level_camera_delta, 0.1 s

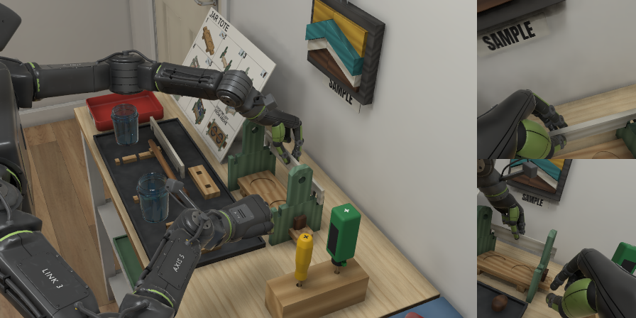R 43 785 897, 17 83 53, 82 -42 39, 0, tips 15 37 124, 16 57 125, 6 43 74, -10 40 66, -21 39 60. L 137 789 1134, 21 94 -27, -82 2 -57, 3, tips 13 -36 124, 25 -53 126, 6 -55 125, -10 -43 56, -22 -42 51. Base. Camera 916, 1 57 82, 100 -2 0

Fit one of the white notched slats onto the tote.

Rt500499500i500500500m499500500r500500500l500500500 L500500500500499500497t502481493i497509497m499510495r500500500l501500501 B500500500
